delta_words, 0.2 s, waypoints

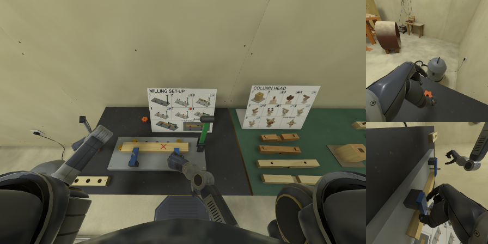R -36 670 240, -1 66 75, -100 -4 2, 23, tips 16 21 124, 18 73 126, 6 44 64, -10 42 57, -22 41 51. L -539 621 301, -42 76 49, 75 0 66, 41, tips 15 -8 124, 15 -85 125, 6 -44 74, -10 -40 66, -21 -39 60. Base. Head 0 54. Camera 715, 0 81 58, 100 0 0

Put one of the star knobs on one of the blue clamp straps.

R right 1 up 29 near 1 cw 1 open 13t500491500i498509500m500499507r500499505l501498505 L left 4 down 33 away 3 ccw 16 close 1t500500500i500500500m500500500r500500500l500500500 B500500500
